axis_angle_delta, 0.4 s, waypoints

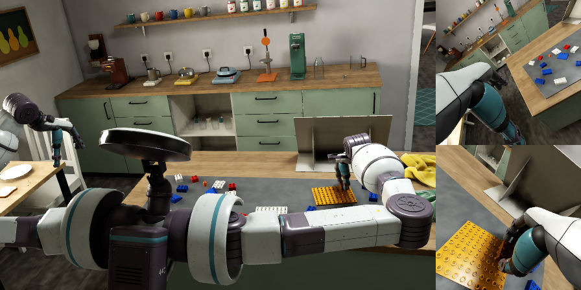R 777 -503 62, 0 -1 -100, 97 23 0, 43, tips 22 26 153, 34 89 155, 9 89 155. L 361 459 395, 0 0 -100, -100 0 0, 119, tips 21 14 152, 30 -130 154, 6 -130 154. Base. Camera -707 -503 962, 85 31 -42, 28 -95 -13

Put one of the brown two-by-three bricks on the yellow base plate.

right position: 0.1 0.1 -0.3; rotation: -0.14 -0.74 -0.66 0.9; gripper: 2.8; thumb: 0.1 1.3 -0.2; index: -0.1 -0.7 -0.1; middle: 0.0 -0.7 -0.2
left position: 0.0 0.0 0.0; index: 0.0 0.0 0.0; middle: 0.0 0.0 0.0
base: 0.0 0.0 0.0
